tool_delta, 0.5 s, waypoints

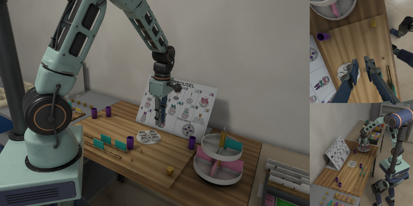R 44 438 818, 1 100 0, -51 0 -86, 20. Base. Camera 639, 2 40 91, 100 -5 0

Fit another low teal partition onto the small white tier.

R312539552500499500500
